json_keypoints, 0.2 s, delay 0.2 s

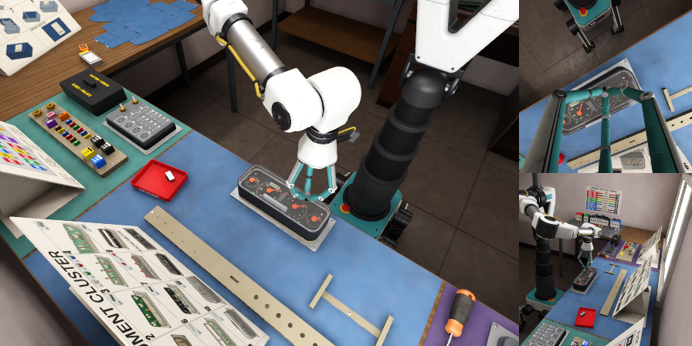R 425 -95 91, 1 0 -100, 86 51 0, 8, tips 0 -13 199, 9 5 199, -8 4 199. Base. Camera 811 62 684, -49 -38 -79, -62 78 0
{"arm": {"points": [424.0, -95.0, 211.3, 412.5, -102.3, 91.3, 436.9, -87.9, 91.4], "thumb": [0.0, -12.6, 199.2], "index": [8.8, 5.1, 199.0], "middle": [-7.8, 4.3, 199.4]}, "base": [0.0, 0.0, 0.000]}

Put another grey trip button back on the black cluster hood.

{"arm": {"points": [421.3, -95.1, 208.8, 412.9, -100.2, 88.8, 430.1, -90.0, 88.8], "thumb": [0.0, -8.0, 197.7], "index": [2.9, 1.3, 196.5], "middle": [-0.8, 0.8, 196.4]}, "base": [-0.1, 0.1, 0.000]}
